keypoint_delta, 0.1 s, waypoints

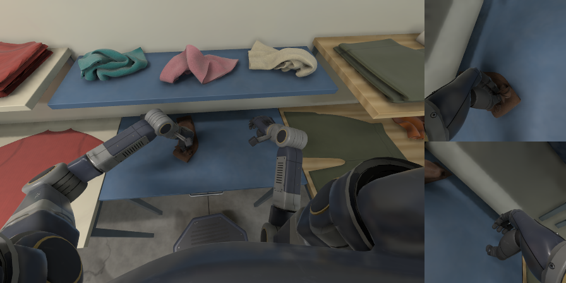R 189 581 406, -4 98 21, -23 -21 95, 42, tips 15 18 124, 21 75 125, 4 75 125, -13 76 122, -28 77 109. L -123 620 348, -16 96 -21, -58 -27 -77, 0, tips 16 -41 124, 18 -58 124, 2 -51 127, -12 -48 122, -28 -85 110. Base. Head -10 58. Camera 1463, 0 85 53, 100 0 0

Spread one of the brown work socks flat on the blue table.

R500499499500502496498500504t500500500m500501500r500500500l500500500 L505506504497498498496499497t504463479i501517493m503514493r500500500l500500500 B500500500
